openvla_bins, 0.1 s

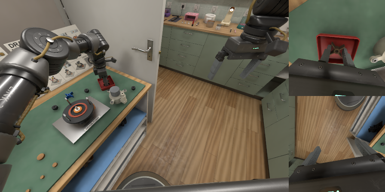R 296 -74 385, 0 67 74, -100 4 -4, 110. L -253 -92 719, 0 67 74, 36 69 -63, 36. Camera 1361, 0 -67 -74

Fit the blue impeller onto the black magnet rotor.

128 128 128 128 128 128 255 128 127 127 128 128 128 82
